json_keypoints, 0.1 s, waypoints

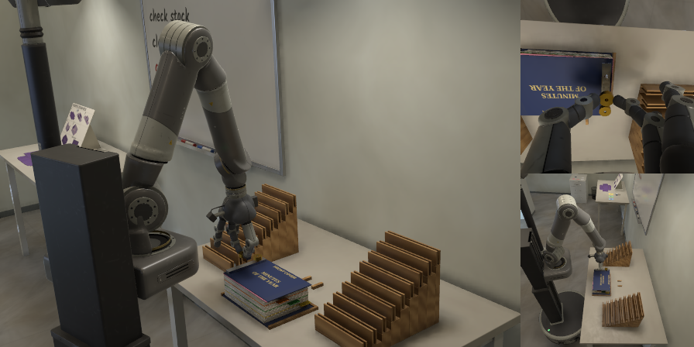R 416 20 137, 8 3 -100, 26 97 5, 21, tips 0 -24 175, 30 97 176, 0 20 177, -30 95 176. Base. Camera -777 -1152 861, 71 64 -28, 66 -75 -6
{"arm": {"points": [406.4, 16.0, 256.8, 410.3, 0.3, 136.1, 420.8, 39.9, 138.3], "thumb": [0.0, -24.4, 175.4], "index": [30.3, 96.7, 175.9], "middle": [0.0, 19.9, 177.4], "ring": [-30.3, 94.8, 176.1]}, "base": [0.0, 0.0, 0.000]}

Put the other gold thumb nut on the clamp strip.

{"arm": {"points": [382.5, 19.7, 252.8, 385.7, 13.3, 132.3, 392.4, 38.9, 134.1], "thumb": [0.0, -14.1, 171.7], "index": [30.3, 96.6, 176.0], "middle": [0.0, 4.8, 171.5], "ring": [-30.3, 94.4, 176.2]}}
